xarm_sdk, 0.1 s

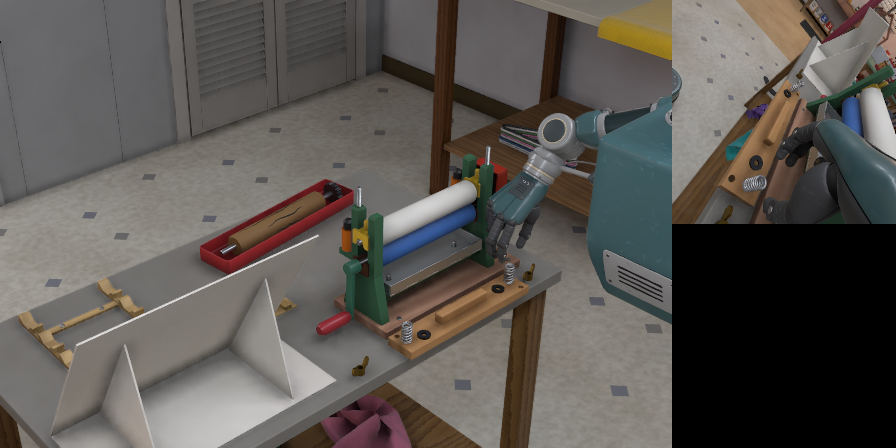R 509 -269 90, 14 0 -99, 1 100 0, 44, tips 15 18 124, 24 77 125, 7 76 126, -10 40 66, -21 39 59. Base. Camera -491 1057 1116, 64 -57 -51, -67 -74 -1
arm.set_servo_cartesian([508.8, -269.1, 90.5, 179.8, 7.9, 179.3])
arm.set_gripper_position(389)
arm.move_thumb(15.1, 17.6, 124.4)
arm.move_index(23.9, 76.7, 125.5)
arm.move_middle(6.6, 76.3, 125.7)
arm.move_ring(-9.9, 40.1, 66.3)
arm.move_little(-21.0, 38.6, 59.3)
base.move(0.0, 0.0, 0.0)

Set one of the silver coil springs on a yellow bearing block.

arm.set_servo_cartesian([507.1, -269.7, 77.7, 180.2, 8.2, 179.4])
arm.set_gripper_position(298)
arm.move_thumb(15.0, 22.6, 124.4)
arm.move_index(23.9, 71.7, 125.5)
arm.move_middle(6.6, 70.3, 125.7)
arm.move_ring(-10.0, 41.0, 66.3)
arm.move_little(-20.8, 38.6, 59.2)
base.move(0.3, 0.1, 0.0)
